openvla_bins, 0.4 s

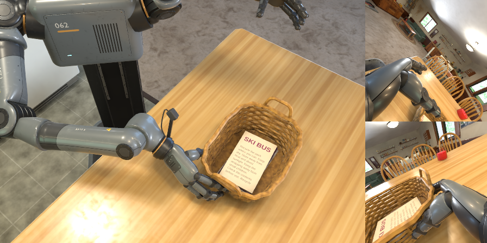R 85 128 887, 82 16 55, 21 81 -55, 96, tips 17 -13 122, 29 106 123, 6 107 125, -18 107 121. L 260 -279 893, 2 89 -46, -99 -5 -13, 96, tips 17 13 122, 29 -106 123, 6 -107 125, -18 -107 121. Camera 854, 0 -58 -82

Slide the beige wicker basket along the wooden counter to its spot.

189 112 140 131 135 123 255 128 128 128 128 128 128 128 128 128 128 128 128 128 128 128 128 128 128 255 128 128 128 128 128 128 128 128 128 128 128 128
